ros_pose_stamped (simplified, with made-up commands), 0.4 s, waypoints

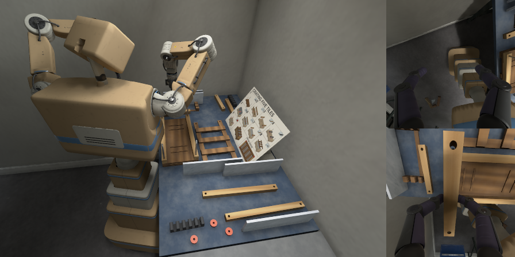R 355 -199 204, 0 0 -100, -96 -28 0, 19, tips 0 -18 146, 0 17 146. L 384 203 292, 0 0 -100, 0 -100 0, 100, tips 0 59 146, 0 -58 147. Base. Camera -566 -426 821, 73 8 -68, 12 -99 2
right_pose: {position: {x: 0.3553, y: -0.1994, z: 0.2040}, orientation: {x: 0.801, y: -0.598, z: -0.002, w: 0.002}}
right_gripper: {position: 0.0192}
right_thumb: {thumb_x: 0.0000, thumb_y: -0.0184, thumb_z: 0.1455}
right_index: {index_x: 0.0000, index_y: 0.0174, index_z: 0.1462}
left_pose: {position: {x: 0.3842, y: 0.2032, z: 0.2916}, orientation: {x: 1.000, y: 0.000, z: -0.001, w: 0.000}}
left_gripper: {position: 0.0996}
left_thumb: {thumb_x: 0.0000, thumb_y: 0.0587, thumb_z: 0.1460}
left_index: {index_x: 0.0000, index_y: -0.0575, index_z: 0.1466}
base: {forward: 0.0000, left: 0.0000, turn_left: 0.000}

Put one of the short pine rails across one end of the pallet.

right_pose: {position: {x: 0.3544, y: -0.1998, z: 0.1947}, orientation: {x: 0.800, y: -0.600, z: 0.000, w: 0.008}}
right_gripper: {position: 0.0042}
right_thumb: {thumb_x: 0.0000, thumb_y: 0.0073, thumb_z: 0.1329}
right_index: {index_x: 0.0000, index_y: -0.0206, index_z: 0.1251}
left_pose: {position: {x: 0.3844, y: 0.2031, z: 0.2915}, orientation: {x: 1.000, y: 0.000, z: -0.001, w: 0.001}}
left_gripper: {position: 0.0997}
left_thumb: {thumb_x: 0.0000, thumb_y: 0.0588, thumb_z: 0.1460}
left_index: {index_x: 0.0000, index_y: -0.0579, index_z: 0.1465}
